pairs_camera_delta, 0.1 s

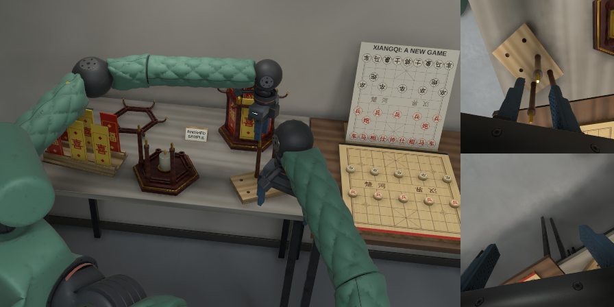R 127 133 1370, -4 78 62, -86 -35 38, 110. L 95 -63 1769, -5 78 63, 51 -52 69, 34. Base. Camera 1256, 4 -78 -63

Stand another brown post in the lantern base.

R: position x=-1 y=-1 z=+0 | L: position x=-1 y=+6 z=+7 rotation rx=+0.3 ry=+0.2 rz=-0.3
